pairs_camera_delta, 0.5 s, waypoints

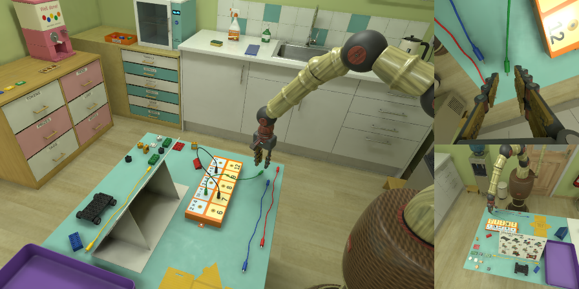R 213 85 1259, 6 71 70, -75 -43 50, 30. Base. Camera 887, 6 -80 -60

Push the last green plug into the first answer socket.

position x=-13 y=+48 z=+26 rotation rx=+0.0 ry=+0.0 rz=-0.1 grip=-6 | base forward=+0 left=+0 turn_left=+0.0
